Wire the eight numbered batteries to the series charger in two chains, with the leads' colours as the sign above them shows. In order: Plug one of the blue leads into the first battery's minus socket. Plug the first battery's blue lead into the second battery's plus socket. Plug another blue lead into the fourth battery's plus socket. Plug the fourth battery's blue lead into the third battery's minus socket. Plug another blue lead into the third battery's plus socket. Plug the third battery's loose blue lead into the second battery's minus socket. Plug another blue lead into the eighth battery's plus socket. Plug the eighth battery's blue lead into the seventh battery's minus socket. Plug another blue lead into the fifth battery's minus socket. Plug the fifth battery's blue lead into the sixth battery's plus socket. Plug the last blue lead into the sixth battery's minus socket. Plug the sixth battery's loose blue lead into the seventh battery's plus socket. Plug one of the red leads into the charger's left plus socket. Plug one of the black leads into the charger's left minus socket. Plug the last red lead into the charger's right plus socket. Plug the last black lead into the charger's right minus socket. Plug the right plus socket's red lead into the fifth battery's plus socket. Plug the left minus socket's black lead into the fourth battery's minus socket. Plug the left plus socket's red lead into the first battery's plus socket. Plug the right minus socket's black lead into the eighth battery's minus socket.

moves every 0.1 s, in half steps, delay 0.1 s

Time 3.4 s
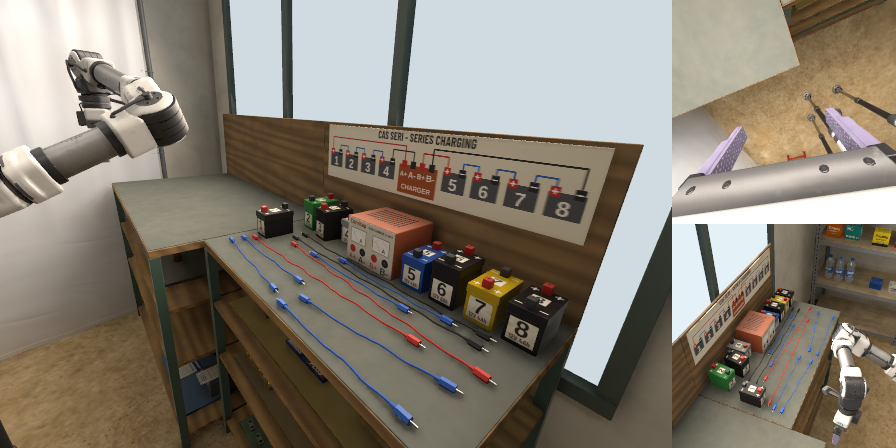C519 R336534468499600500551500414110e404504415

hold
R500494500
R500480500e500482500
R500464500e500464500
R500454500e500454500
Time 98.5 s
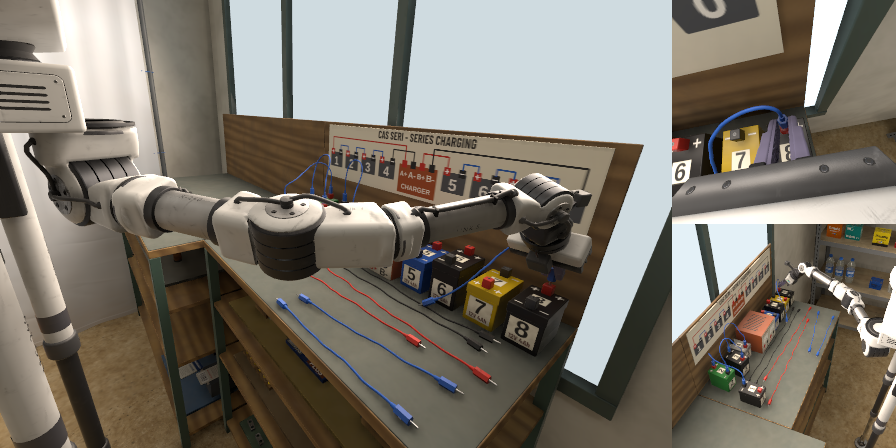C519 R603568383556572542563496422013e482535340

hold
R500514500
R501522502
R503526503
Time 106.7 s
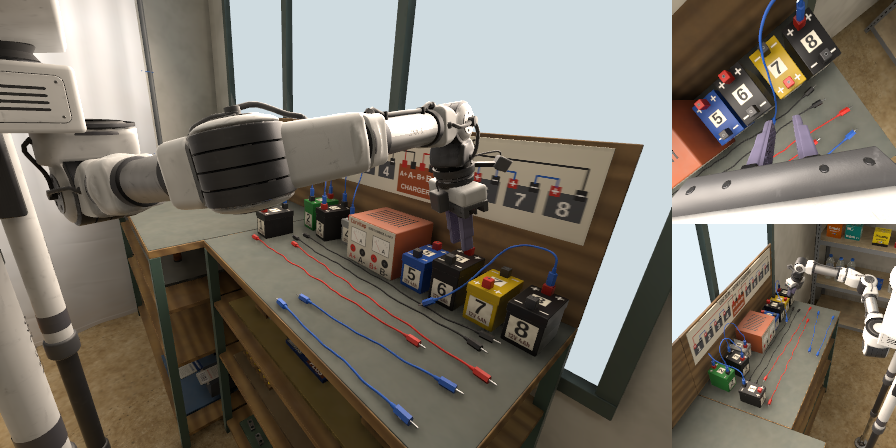C519 R557557390527596506522500402025e473510327

R441538528497522526500
R462534519497516518500
R482522509499508511500
R493510504
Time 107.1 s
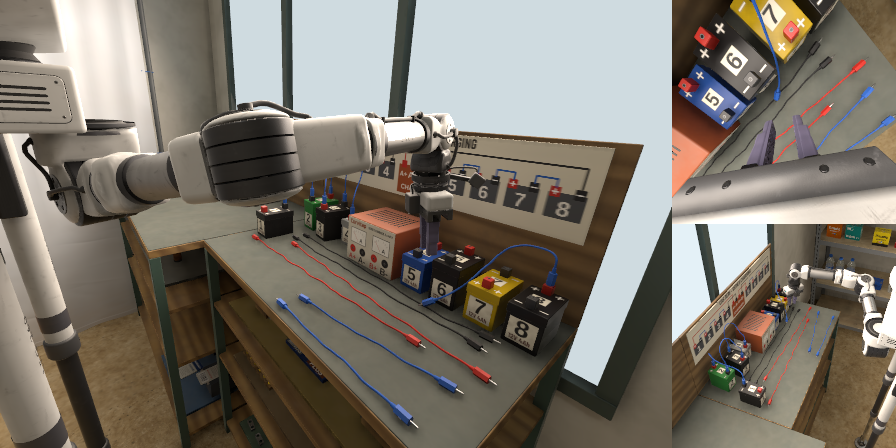C519 R545564396510599501506500400025e475510330

hold
R500500500500500500500
hold
R502502499502500501500
R504508499506498500500
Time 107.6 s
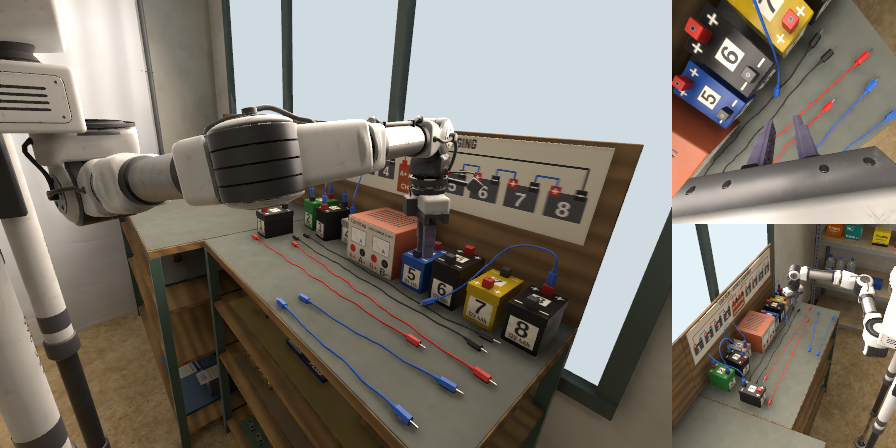C519 R544565396508600501505500400025e475511331

R508516493515496502500
R512524490521494502500
R516528485528494504500
R518530484530492504500
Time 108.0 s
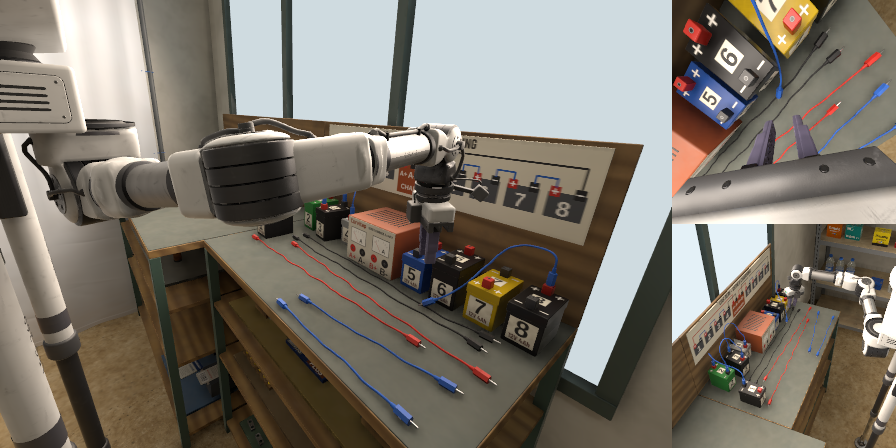C519 R545568395507599510507510401025e475516328

R520530482533492505500e488552472
R518530482533492505500
R516532485533492505500
R514534490531492506500
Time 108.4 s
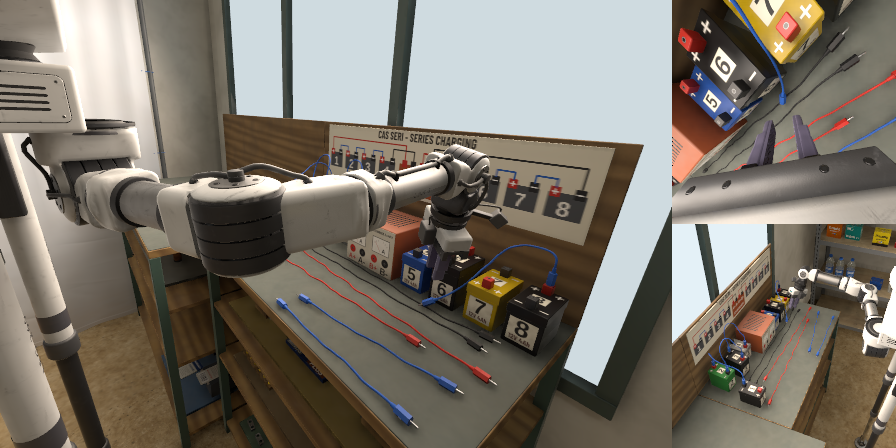C519 R549574392502595532512532406025e472527322

R513534494531492506500
R510534499529492506500
R507530502524492505500
R504522505518494505500
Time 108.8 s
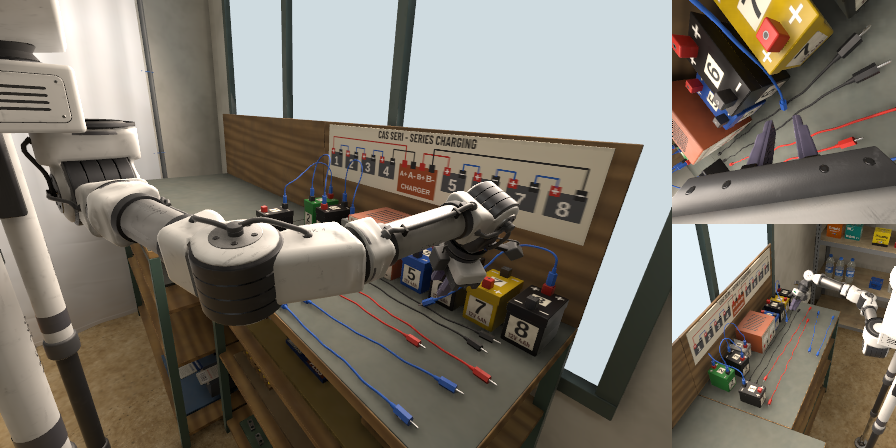C519 R551582390496585552515552416025e472539322

R501512504511498503500
hold
R500502500
hold
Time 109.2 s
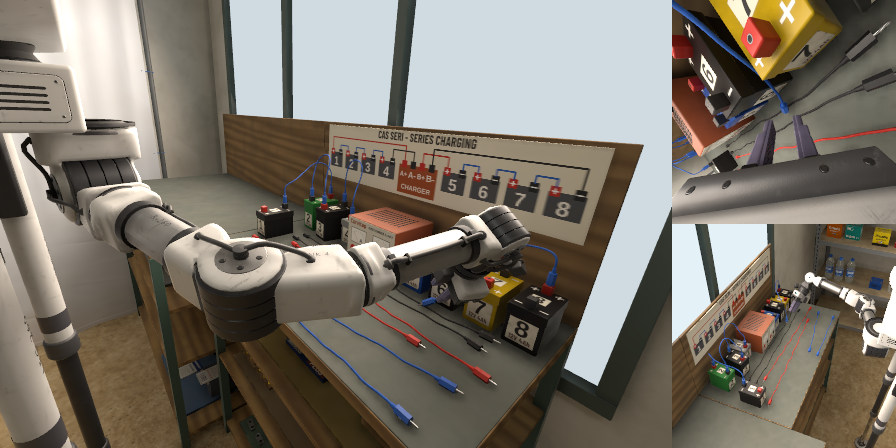C519 R552585391492580560516560422025e472544323

hold
R497516511
R497532524498498501500e505506509
R494548535
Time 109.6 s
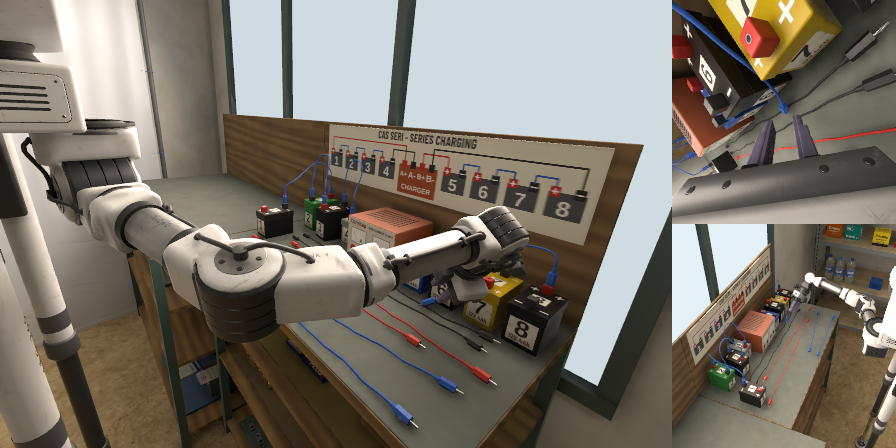C519 R552586391493580560516560422025e472544323

R494550537
R494542531
R497528520
R498514509
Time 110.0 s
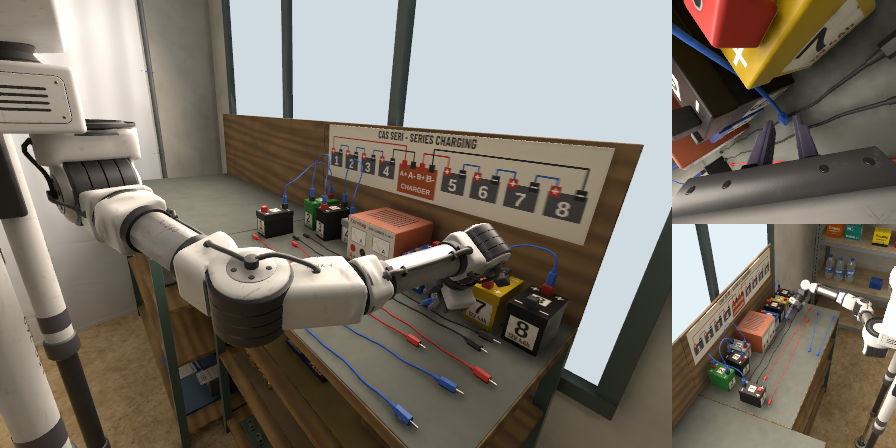C519 R551595398491580559516560421025e473548326

hold
R499502502
R499502502501500502475
hold
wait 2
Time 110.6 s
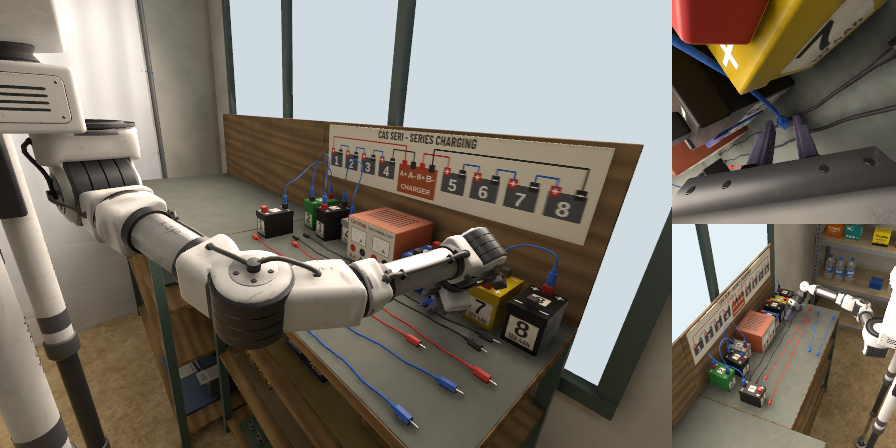C519 R550597399492580559516559421025e473549326

hold
hold
hold
hold
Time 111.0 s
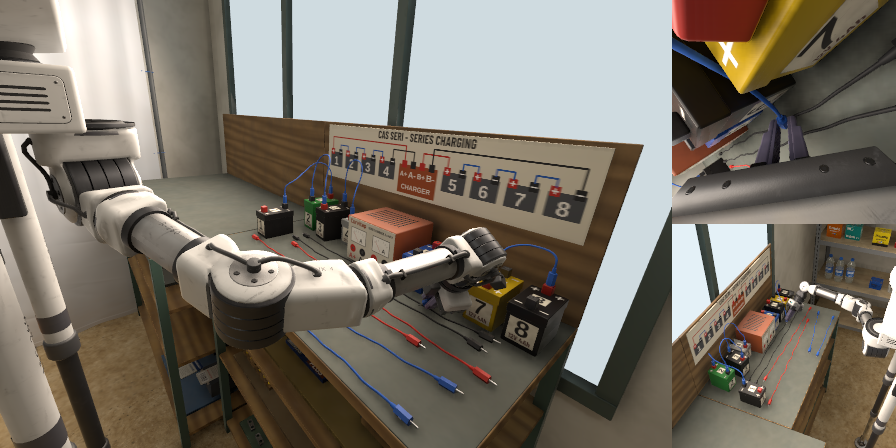C519 R550597400491580559516560421012e473549327

hold
R501488496496498495500
R502474491493498492500
R501448483491498482500e490462472
R505428476487498477500e486450467
R512416471485496471500e487444468
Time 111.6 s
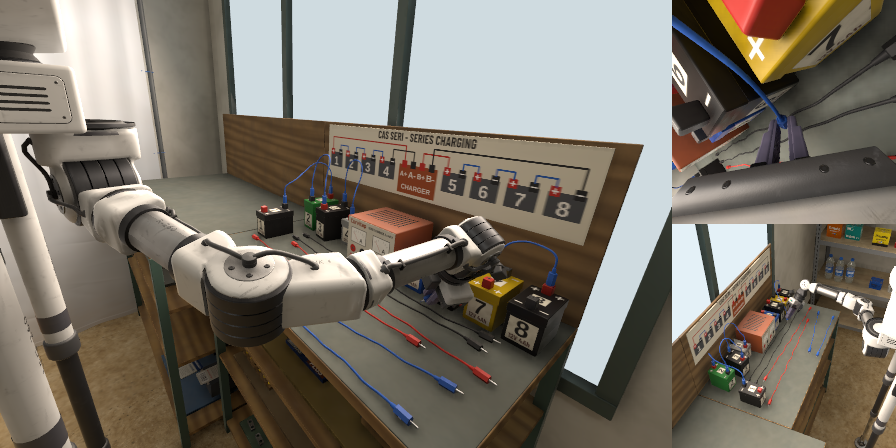C519 R550592398496583556521555419012e472546324

R523416472485496469500e489444476
R535418477487494468500e494446487
R547422482486494467500e503450497
R560430493488492466500e507458510
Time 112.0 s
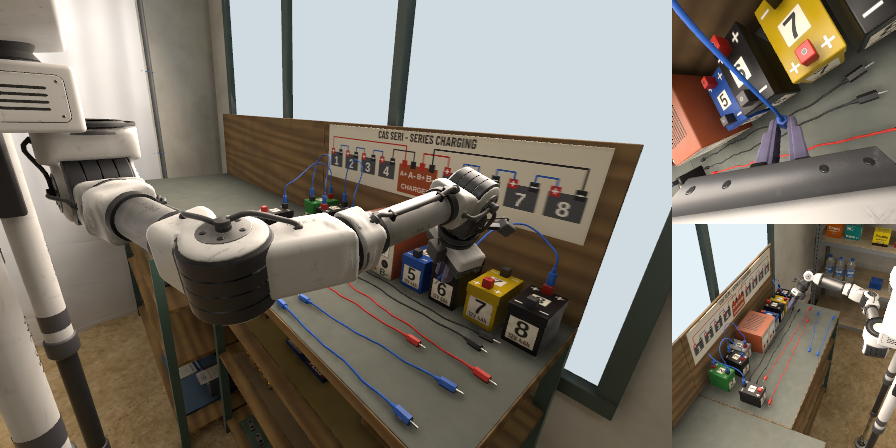C519 R555574392513587547534541415012e470534319

R570440503490490465500
R578452511492490465500
R580466518492490465500
R582480524494488464500
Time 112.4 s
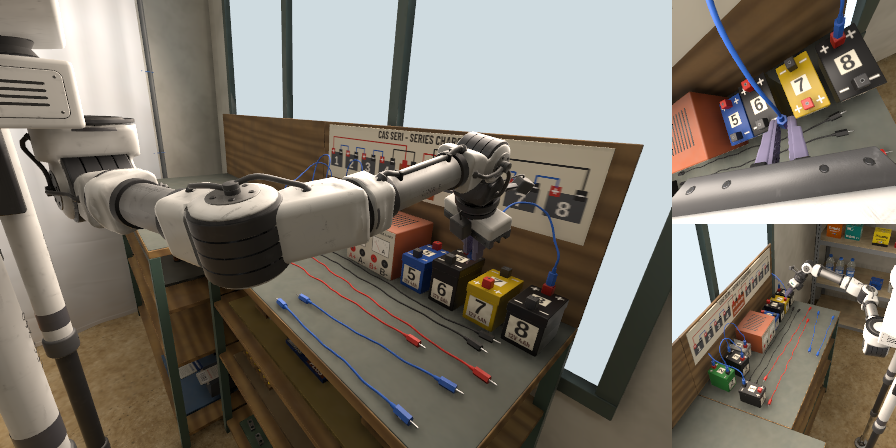C519 R569562392531585542547524415012e473527323

R579494529496488466500e521508538
R571512529497488468500e518514532
R560524526497488470500
R542526521500490477500
